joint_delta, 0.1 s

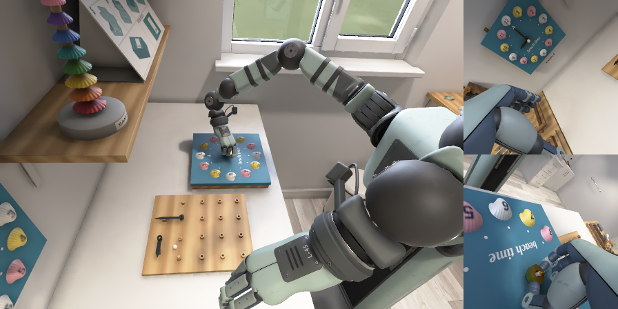R joints 122 46 10 75 10 -71 -143, 456 -373 39, 0 5 -100, -28 96 5, 9, tips 14 23 90, 15 53 92, 6 37 53, -8 36 47. L joints 151 32 56 96 67 -18 -29, 527 193 334, 0 0 -100, -100 0 0, 81, tips 13 10 103, 18 -89 104, 3 -89 105, -11 -90 102. Torso joints 671. Base. Camera 615 303 672, -19 -72 -67, -98 19 7

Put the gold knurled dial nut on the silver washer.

R498500500502498503501491t501506498i501493497m500500500r500499501 B500500500
